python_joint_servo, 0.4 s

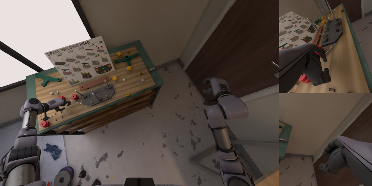R joints -7 34 134 6 -71 34, 469 -380 310, 34 -7 -94, 92 -18 34, 28, tips 15 25 125, 22 69 125, 5 68 125, -11 40 67, -27 37 60. L joints 11 47 54 84 -63 -77, 414 589 37, 0 0 -100, -80 60 0, 10, tips 16 -29 109, 22 -64 110, 5 -43 74, -11 -40 67, -27 -38 60. Torso joints 606. Base. Head 0 69. Camera 216 0 854, 36 0 -93, 0 -100 0
right.servo_j([-0.129, 0.591, 2.335, 0.110, -1.238, 0.599])
right.gripper.move(0.028)
right.move_thumb(0.015, 0.025, 0.125)
right.move_index(0.022, 0.069, 0.125)
right.move_middle(0.005, 0.068, 0.125)
right.move_ring(-0.011, 0.040, 0.067)
right.move_little(-0.027, 0.037, 0.060)
left.servo_j([0.195, 0.814, 0.941, 1.473, -1.100, -1.337])
left.gripper.move(0.010)
left.move_thumb(0.016, -0.029, 0.109)
left.move_index(0.022, -0.064, 0.110)
left.move_middle(0.005, -0.043, 0.074)
left.move_ring(-0.011, -0.040, 0.067)
left.move_little(-0.027, -0.038, 0.060)
torso.move(0.606)
base.move(0.000, 0.000, 0.000)
head.move(0.002, 1.198)

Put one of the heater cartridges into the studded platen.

right.servo_j([-0.129, 0.592, 2.335, 0.111, -1.238, 0.600])
right.move_thumb(0.015, 0.026, 0.124)
left.servo_j([0.036, 0.904, 1.157, 1.513, -0.976, -1.086])
